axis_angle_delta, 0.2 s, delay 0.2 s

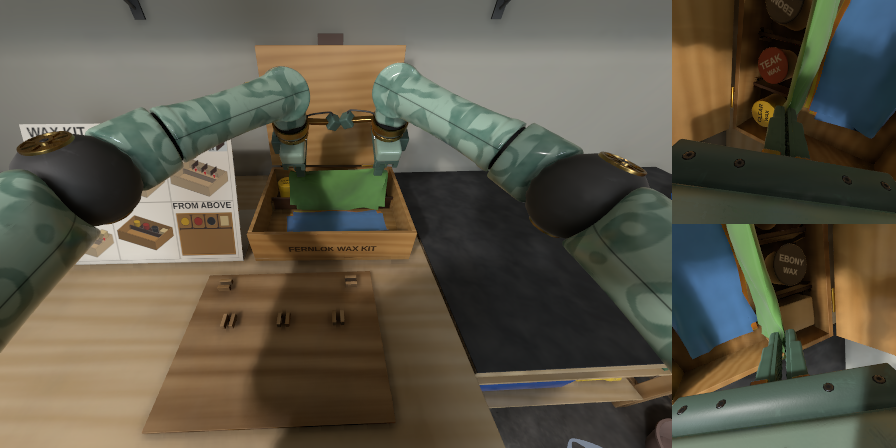R 745 -103 145, 40 0 -92, 92 2 40, 7. L 742 88 141, 40 0 -91, -91 -1 -40, 2. Base. Head 0 42. Camera 215 0 436, 74 0 -67, 0 -100 0

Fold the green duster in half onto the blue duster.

right position: 0.0 0.0 -0.2; rotation: 0.19 -0.98 -0.01 0.1; gripper: 0.7
left position: 0.1 0.0 -0.2; rotation: -0.73 -0.50 0.47 0.1; gripper: 0.0
base: 0.0 0.0 0.0
